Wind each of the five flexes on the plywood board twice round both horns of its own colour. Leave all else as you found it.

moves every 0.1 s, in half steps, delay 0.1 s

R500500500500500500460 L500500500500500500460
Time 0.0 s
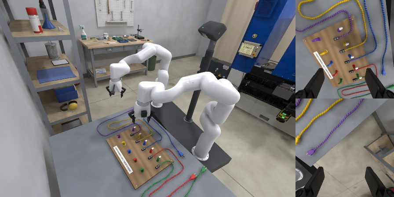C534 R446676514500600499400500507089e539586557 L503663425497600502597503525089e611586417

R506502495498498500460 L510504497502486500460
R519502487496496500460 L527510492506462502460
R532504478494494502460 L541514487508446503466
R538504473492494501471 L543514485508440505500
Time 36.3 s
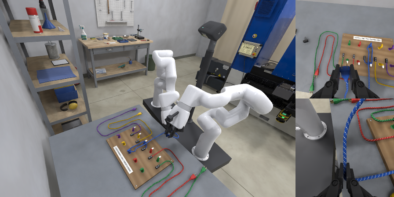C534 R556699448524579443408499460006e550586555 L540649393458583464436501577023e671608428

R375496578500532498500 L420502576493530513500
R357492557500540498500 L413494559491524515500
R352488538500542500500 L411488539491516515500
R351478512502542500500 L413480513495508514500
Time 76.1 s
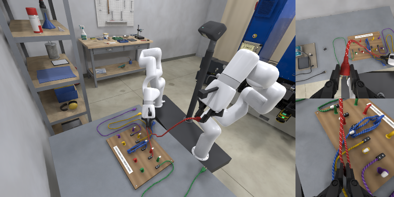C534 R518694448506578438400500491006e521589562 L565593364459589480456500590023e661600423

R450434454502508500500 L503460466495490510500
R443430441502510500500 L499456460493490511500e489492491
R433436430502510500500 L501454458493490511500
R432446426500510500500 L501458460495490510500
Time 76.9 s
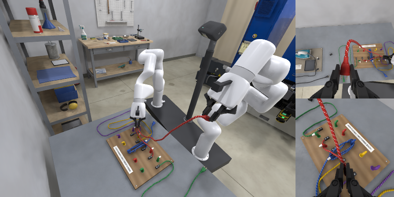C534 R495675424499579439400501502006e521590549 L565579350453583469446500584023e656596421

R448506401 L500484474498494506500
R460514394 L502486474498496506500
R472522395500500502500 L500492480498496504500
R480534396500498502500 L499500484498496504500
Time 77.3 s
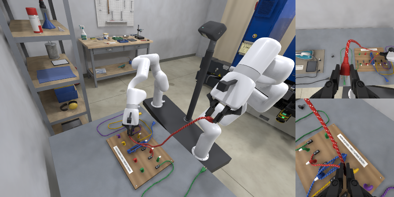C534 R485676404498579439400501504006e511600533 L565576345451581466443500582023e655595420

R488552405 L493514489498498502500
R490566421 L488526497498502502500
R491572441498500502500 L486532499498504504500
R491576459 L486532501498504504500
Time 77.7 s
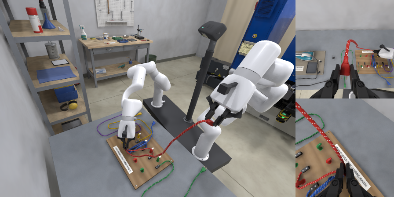C534 R482686386499579439400501503006e506614517 L563579344451580465442500582023e657596421

R496572470498498502500 L490526501
R505564466 L494522502500502502500
R515546457500496502500 L500514498
R530526448500494500500 L504504494500498500500
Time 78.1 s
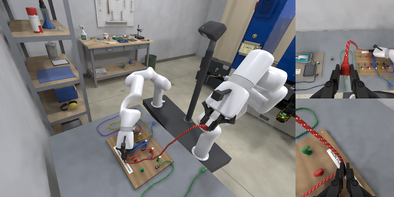C534 R482700379499579438400500501006e505624510 L561584344449579465444500583023e659598422

R540510447500492500500 L509492491500496500500
R550500456500492500500 L515480491500494500500
R559494467500492502500 L521474490500494500500
R562482483498492500500 L519470493500494498500
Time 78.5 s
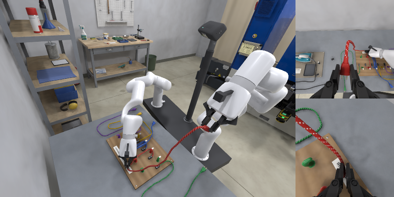C534 R490701369503579439400500496006e509630504 L564582342450579464441500581023e658597422

R556472505498492500500 L519468493500494498500
R548462524 L518466497500494498500
R541464537500496500500 L516470497
R526468548 L512474499502496498500
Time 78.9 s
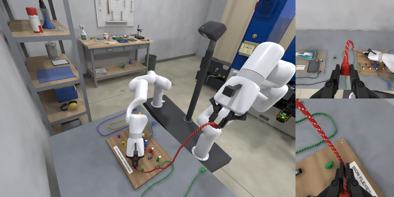C534 R501695371505578438400499491006e512621507 L568576341452579462438500579023e655595422

R506478545502500498540 L510476499
R504490524502500498540 L512474499502496498500
R508492505500498500540 L516468499500496500500
R510478495496494502538 L520460500500494498500
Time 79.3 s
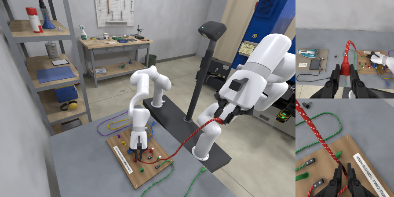C534 R504692378506578438400500491026e512616512 L570571341454580462436500577023e651593420

R513456489490492505500 L522454500502494498500
R526430482481488507500 L520458500502494498500
R538412477475484508500 L516470499
R534398477473484508500 L508482501500496500500
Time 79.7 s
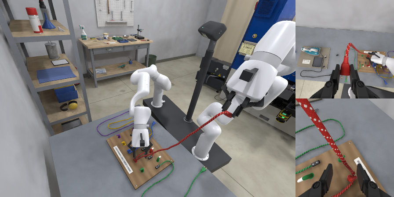C534 R508681375507572432401495484056e512613515 L574563341456581462434500575023e645591418

R536394475471484508500 L500494498500498500500
R544390473469482508500 L500498498
R542388473469480508500
R540392473469480508500
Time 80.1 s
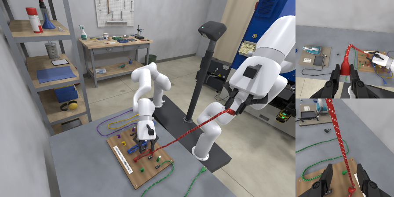C534 R516659370513558419405485474056e511611518 L575561341457582462433500574023e644590418

R541394469469482506500
R547394462468482503500
R548400454472484504500
R548414448482490503500
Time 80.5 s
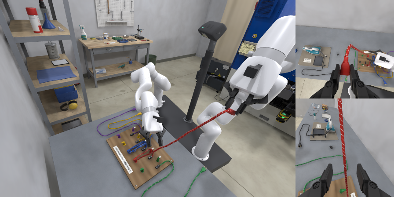C534 R525637363522540411409474467056e509614515 L575561341457582461433500574023e645590418

R549422444492494501500
R540442449
R523468462
R512486481
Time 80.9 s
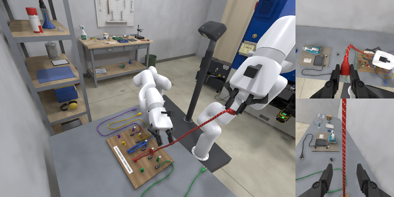C534 R533623353525535410411472464056e517620506 L574561341457582461433500574023e645590418

hold
hold
hold
hold
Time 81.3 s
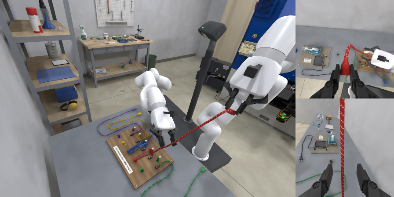C534 R534622351525535410411472465056e518620505 L575561341457582461433500574023e645590418

hold
R504504496
R508506495500500500460
R508506495500500500460
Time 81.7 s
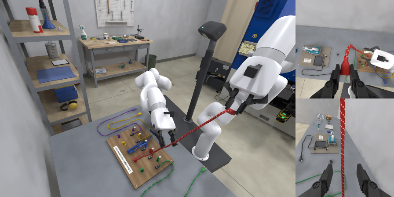C534 R535622351525535410411472465054e519621504 L575561341457582461433500574023e645590418

R502500498500500500460
R498498500498500500460
R500500500500500500477
hold
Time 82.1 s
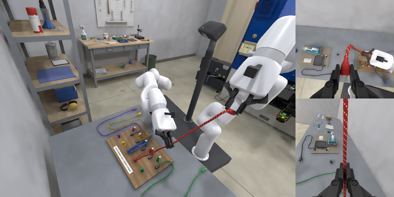C534 R536623350525535410411472465006e519621504 L574561341457582461433500574023e645590418

R504500504504502500500 L500500500
R520506524522504504500 L490510499498502502500
R542512548541508509500 L476524496496506504500
R560518571551510512500 L462542497496508506500
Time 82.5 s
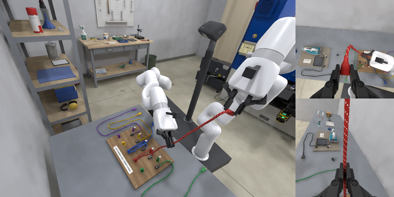C534 R540624355522548415411474463006e522615507 L572564340456581461435500576023e646591419

R564528583549508512500 L452560500495512508500e546522506
R567536596538502503500 L441588511496516506500e558530507
R576546602524496496500 L442610521498520504500
R574560604517494491500 L451620538500520502500
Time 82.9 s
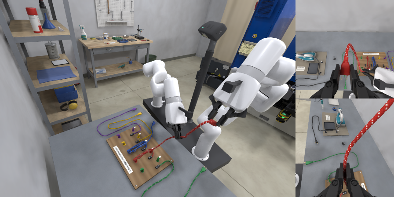C534 R553631374517569429410481460006e528601519 L561580342449578464443500582023e656596420

R570572598515494491500 L466624551500520498500
R563586595515494491500e503468556 L481624563502518494500
R557592593515494491500 L490624571505518492500
R547600592515494491500 L498626572507518491500
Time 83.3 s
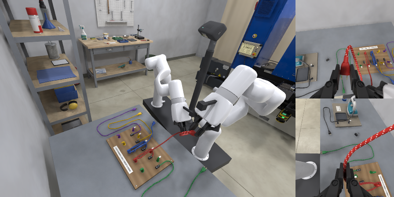C534 R565647393523574437411491456006e530593532 L556605354448581472454500589023e667604424

R543604588515494491500 L502624574507520489500
R536612579515496493500 L504622571507518487500
R529620567510496495500 L505620565505516484500e532536499
R530630553506494498500 L511618557505514482500
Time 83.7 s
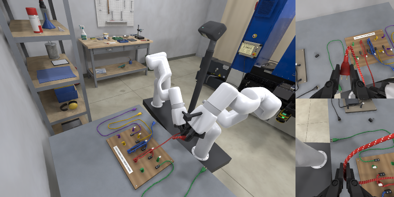C534 R573670410529578445412499453006e530592536 L557631368453586482465500594023e675613426

R529632538502494500500 L516610549507512483500
R521632536500494500500 L518598548507512483500
R504620545 L510588549505516482500
R466580572500504500500 L491562557503522490500
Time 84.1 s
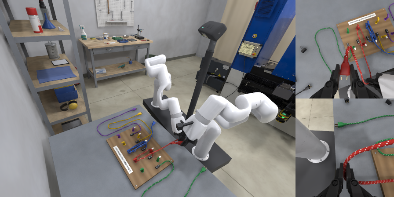C534 R576696418531579447414500449006e529596527 L560651378463592490475500597023e679617426

R434530593500510500500 L471538562500528498500
R408500599498516500500 L455518561499530508500
R396502594500520498500 L444516554499528514500
R382498575500524498500 L432512543500524524500
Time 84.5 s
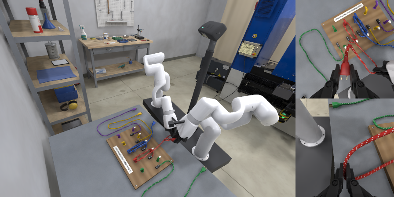C534 R560699437525578443409499459006e525591541 L552657390459591498494500600023e679617419

R371494558502528498500 L423508534500520530500
R363490535502530498500 L418504517502516528500
R358484519502532498500 L417494505500510526500
R360470495500532500500 L417480485500502524500
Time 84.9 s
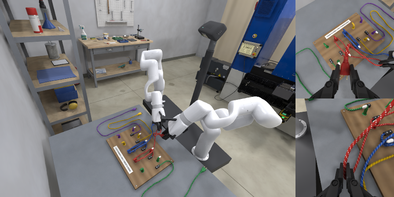C534 R533698446513579440402500479006e520590554 L535658395444583504506500600023e674610411

R373452478500530500500 L426462470500496522500
R405422456500520500500 L444436451501490518500
R430398442500512500500 L465418439501486514500
R454388426502506502500 L488398429499482508500e492492505
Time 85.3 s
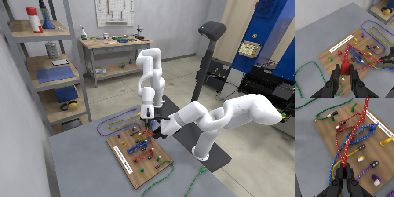C534 R512684438504578438400500494006e517590562 L524647387434575501501500600023e666603409

R465392413502504500500 L506394424500478504500
R472402399498500500500 L518394423500478500500
R471418391494500500500 L522404424500478500500
R463438381 L520420421500478500500
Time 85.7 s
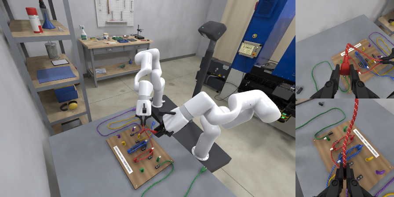C534 R506664419504578438400501495006e514592555 L526626371433574490486500599023e665602412

R456464378496502502500 L516442429500480500500
R441510385498506502500 L503480442500486500500
R430550398502508502500 L494512455500490502500
R427580410502508502500 L486546469
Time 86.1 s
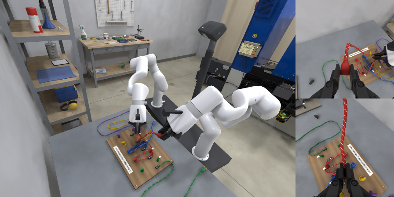C534 R495664395503578438400501497006e506602535 L528620359434574483475500597023e661599413

R432596418502508502500 L484568477500496500500
R447606436 L487582485
R458608450498506504500 L491590489498498502500
R467606467 L498588494
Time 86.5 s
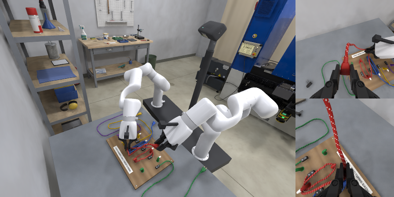C534 R484684381500579439400501501006e501618518 L525636355435574482473500596023e658597413

R478596476 L504578496
R488580477 L513564491500496500500
R500566472 L519556485500494500500
R517540459500496500500 L532536478500490500500
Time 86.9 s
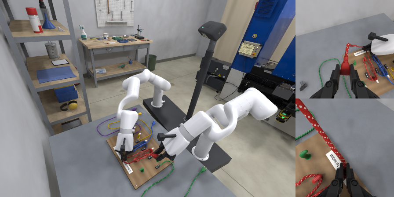C534 R482701376499579438400500502006e500629511 L527650353435573480471500596023e657596413

R530520448500494500500 L544524473500488500500
R544504447498492502500 L552506474500486500500
R556498454498492502500 L558502481502486498500
R560490473498492502500e517510483 L563490491500488498500
